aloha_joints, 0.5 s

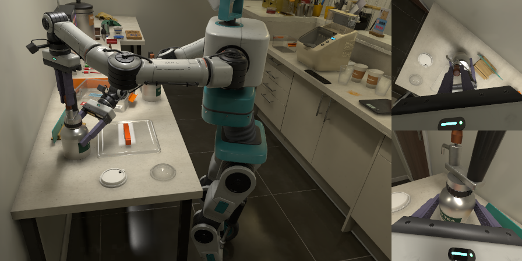R joints 62 5 -88 62 -106 14 -9, 598 193 874, 42 79 -45, 88 -47 0, 99. L joints 91 27 -74 61 -97 105 98, 589 219 1039, 0 0 -100, 90 -44 0, 21. Torso joints 387. Base. Camera 73 1150 1521, 6 -86 -50, -99 -11 7
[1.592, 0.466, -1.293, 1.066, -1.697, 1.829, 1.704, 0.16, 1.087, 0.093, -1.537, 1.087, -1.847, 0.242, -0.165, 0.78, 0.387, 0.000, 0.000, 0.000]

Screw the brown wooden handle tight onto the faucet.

[1.606, 0.466, -1.324, 1.058, -1.670, 1.817, 0.638, 0.13, 1.087, 0.091, -1.536, 1.084, -1.848, 0.245, -0.162, 0.70, 0.387, 0.000, 0.000, 0.000]
